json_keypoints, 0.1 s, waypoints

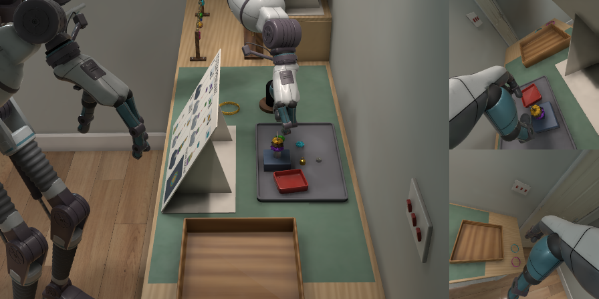R 729 -330 420, 0 0 -100, 100 0 0, 119, tips 21 -14 152, 30 130 154, 6 130 155. L 794 272 128, 0 1 -100, -66 75 0, 26, tips 24 -25 134, 25 -90 135, 9 -54 93. Base. Camera 1518 -1172 1150, -44 70 -56, 85 52 -2
{"right": {"points": [729.3, -329.7, 539.6, 659.7, -329.8, 419.7, 798.7, -329.8, 419.5], "thumb": [21.3, -13.6, 151.9], "index": [29.9, 129.6, 153.6], "middle": [5.8, 130.3, 154.5]}, "left": {"points": [793.8, 271.1, 248.2, 778.6, 289.2, 128.3, 809.2, 254.3, 128.2], "thumb": [24.4, -25.5, 133.5], "index": [24.6, -90.5, 135.2], "middle": [8.8, -54.0, 92.9]}, "base": [0.0, 0.0, 0.000]}

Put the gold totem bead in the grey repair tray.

{"right": {"points": [728.6, -328.7, 540.6, 659.0, -328.7, 420.6, 798.0, -328.7, 420.5], "thumb": [21.2, -13.5, 151.9]}, "left": {"points": [793.7, 267.4, 241.2, 778.5, 285.2, 121.3, 809.2, 250.1, 121.2], "thumb": [24.4, -25.3, 133.5], "index": [24.6, -90.5, 135.1], "middle": [8.0, -54.6, 92.5]}, "base": [0.3, 0.1, 0.000]}
